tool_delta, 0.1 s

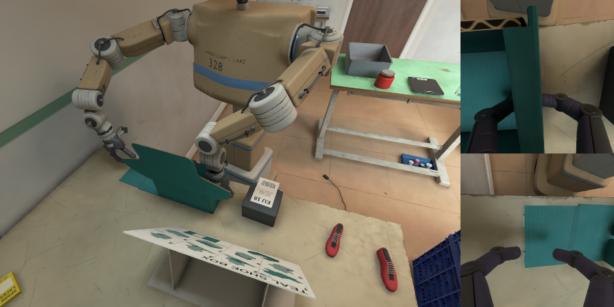R -465 689 649, 20 98 -7, 91 -21 -36, 43, tips 0 -31 130, 0 29 130. L -66 720 490, 2 100 4, 92 0 -38, 4, tips 0 10 130, 0 -11 129. Base. Camera 735, -2 70 71, 100 3 0

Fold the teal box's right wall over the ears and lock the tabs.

R499495523500500499502t500500500i500502500 L500501507500501500496t500492495i500513492 B500500500
